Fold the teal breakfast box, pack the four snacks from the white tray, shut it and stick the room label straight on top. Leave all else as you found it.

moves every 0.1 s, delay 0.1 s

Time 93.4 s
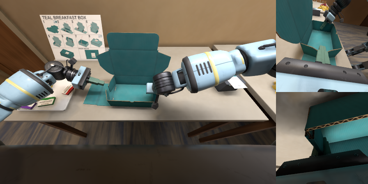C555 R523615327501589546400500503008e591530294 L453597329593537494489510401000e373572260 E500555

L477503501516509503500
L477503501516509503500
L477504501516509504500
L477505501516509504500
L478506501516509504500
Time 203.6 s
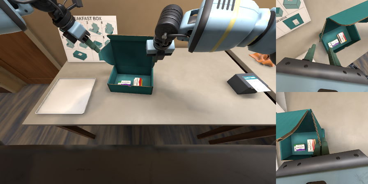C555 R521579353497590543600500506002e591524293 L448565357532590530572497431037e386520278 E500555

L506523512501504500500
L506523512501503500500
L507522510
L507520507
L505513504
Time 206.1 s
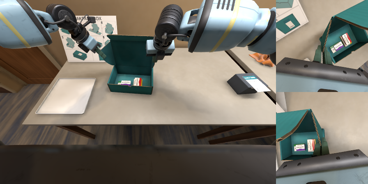C555 R521579353497590543600500506002e591524293 L453579363534590529568497427003e391527283 E500555

hold
hold
R499500499501502500500 L503500495501494500500e498492497
R497501498503504500500 L505500491502488500500
R497501497504504500500 L505501489502485500500
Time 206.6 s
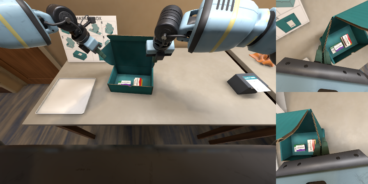C555 R520580353499590544600500503002e590524293 L453579362531589534575499433002e389524282 E500555

R497501496504503500500 L505501489502485499500
R498502495505503500500 L505502488503485499500
R497503494507503500500 L506503488505485499500
R498504494507503500500 L506505487506485499500
R497504494507503500500 L506505488506486498500
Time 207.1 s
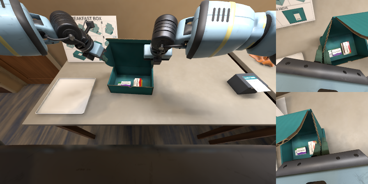C555 R519581350501585552600500498002e590524293 L456580356521585548589503455002e388520279 E500555

R497504494508504500500 L506505489506486498500e503494500
R497504493508503500500 L507505489506485498500e505495502
R498504494507503500500e496499501 L507505489506485497500e506499504
R497504494507503500500e496498501 L507506490506485497500
R497505494507503500500 L507506491506486497500
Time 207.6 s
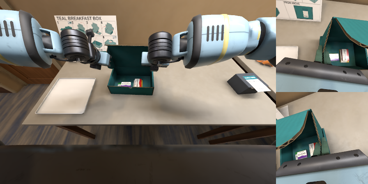C555 R518583346505577564600501491002e589524293 L460582350508576564599503484002e390518280 E500555

R498505494508503501500 L507506491506486496500
R498505495507503501500 L507506492506486496500
R498506495508503500500 L507507492507486496500
R498509493512502500500 L503510491511491497500
R499512491515500499500 L500513489515497499500e504514506
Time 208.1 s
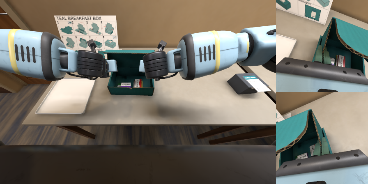C555 R517586344508567574599504486002e587526294 L463585346497567574600496507002e394521284 E500555

R500513491517499499500 L499514489516499500500
R500512492516499499500 L500514490515499500500
R500508495510500499500 L500509494509499499500
L500503498
hold
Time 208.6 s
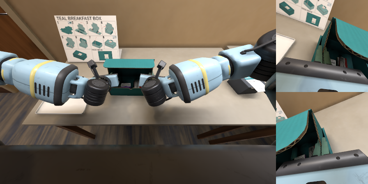C555 R516592340507547588599507489002e583534296 L463591341497547588599493507002e396531287 E500555

L500500500
L500500500500500501511
hold
L500500500500500500500
hold
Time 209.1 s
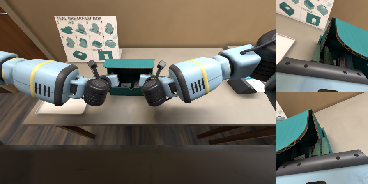C555 R516592340507547588599507488002e583534296 L463591341497547588600493507013e396531287 E500555

L500501497498500500500
L500502483492500500500
Re500500500 L497502472486501501500e492487493
Re498497500 L486499481486507504500
L474495497490512507500
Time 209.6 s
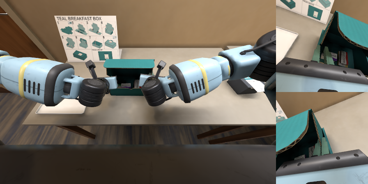C555 R516593340507548588599507489002e583534297 L461593334499560580600497504013e391527284 E500555

R501500500500498498500 L468494505492515507500e459490465
R502500501500495496500e505496499 L469491506492516507500e462498464
R504499501501495496500 L473484504493516507500e466497464
R504499501501495496500 L478477501493516508500e473496468
R503500501500495496500 L483474498492517508500e478499472
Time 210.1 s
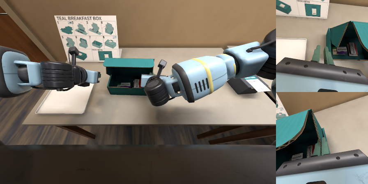C555 R518592340503547588600502495002e585531296 L446586335510571570597508478013e375523269 E500555

R503500501500495496500 L488470496493517508500e486495478
L491468495493516508500e492490484
L495469494492516508540e496493491
R500499500501500500500 L497469494492516508540
L499469495493516508540e502493500
